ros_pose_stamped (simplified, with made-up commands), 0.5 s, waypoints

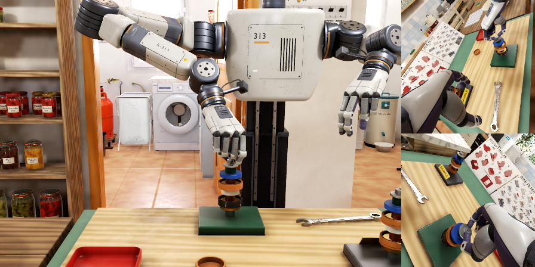R 441 -135 162, -1 -1 -100, 86 51 -1, 4, tips 17 32 107, 18 60 108, 6 44 68, -10 40 60, -21 39 54. L 403 156 246, 0 0 -100, -76 65 0, 77, tips 15 -1 124, 24 -92 125, 6 -93 125, -10 -40 66, -22 -39 60. Base. Camera 1378 -158 423, -98 -5 -20, -5 100 0
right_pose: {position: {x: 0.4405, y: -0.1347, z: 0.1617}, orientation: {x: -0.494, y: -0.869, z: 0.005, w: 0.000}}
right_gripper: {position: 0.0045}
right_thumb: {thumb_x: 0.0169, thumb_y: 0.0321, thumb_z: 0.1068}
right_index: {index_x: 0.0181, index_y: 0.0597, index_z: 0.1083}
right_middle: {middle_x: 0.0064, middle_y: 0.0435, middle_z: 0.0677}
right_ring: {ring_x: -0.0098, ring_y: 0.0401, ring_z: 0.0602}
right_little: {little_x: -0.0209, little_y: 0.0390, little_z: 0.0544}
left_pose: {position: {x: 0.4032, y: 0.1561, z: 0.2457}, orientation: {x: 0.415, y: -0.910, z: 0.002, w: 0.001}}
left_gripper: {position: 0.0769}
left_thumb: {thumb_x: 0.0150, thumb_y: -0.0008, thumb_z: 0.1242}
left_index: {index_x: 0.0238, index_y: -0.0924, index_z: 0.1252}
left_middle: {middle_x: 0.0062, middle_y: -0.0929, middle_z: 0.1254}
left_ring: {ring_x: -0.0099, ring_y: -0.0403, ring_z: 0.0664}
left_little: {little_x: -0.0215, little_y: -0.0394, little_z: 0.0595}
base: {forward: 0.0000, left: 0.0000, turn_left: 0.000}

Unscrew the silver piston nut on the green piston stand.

right_pose: {position: {x: 0.4419, y: -0.1338, z: 0.1610}, orientation: {x: -0.244, y: -0.970, z: 0.000, w: 0.001}}
right_gripper: {position: 0.0000}
right_thumb: {thumb_x: 0.0207, thumb_y: 0.0550, thumb_z: 0.0918}
right_index: {index_x: 0.0231, index_y: 0.0380, index_z: 0.0935}
right_middle: {middle_x: 0.0064, middle_y: 0.0446, middle_z: 0.0632}
right_ring: {ring_x: -0.0098, ring_y: 0.0411, ring_z: 0.0572}
right_little: {little_x: -0.0209, little_y: 0.0400, little_z: 0.0524}
left_pose: {position: {x: 0.4035, y: 0.1560, z: 0.2451}, orientation: {x: 0.415, y: -0.910, z: 0.001, w: 0.001}}
left_gripper: {position: 0.0770}
left_thumb: {thumb_x: 0.0152, thumb_y: -0.0011, thumb_z: 0.1244}
left_index: {index_x: 0.0238, index_y: -0.0925, index_z: 0.1251}
left_middle: {middle_x: 0.0059, middle_y: -0.0929, middle_z: 0.1254}
left_ring: {ring_x: -0.0100, ring_y: -0.0398, ring_z: 0.0659}
left_little: {little_x: -0.0214, little_y: -0.0395, little_z: 0.0595}
base: {forward: -0.0001, left: -0.0003, turn_left: 0.000}
